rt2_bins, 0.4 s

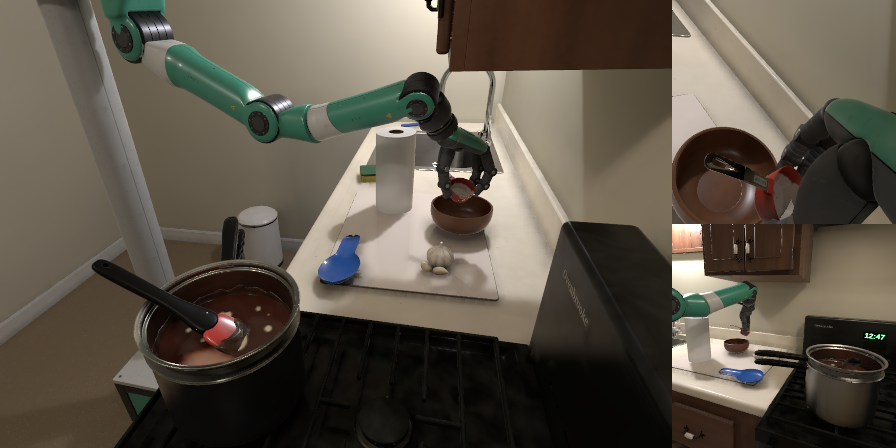R 906 -71 1067, 3 4 -100, 87 49 5, 48, tips 22 22 153, 30 90 155, 6 91 154. Camera 832 -959 1445, -23 85 -48, 97 24 -5

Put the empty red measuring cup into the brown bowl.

0 135 170 110 110 128 153 184 128 128 128 128 128 128 128 128 128
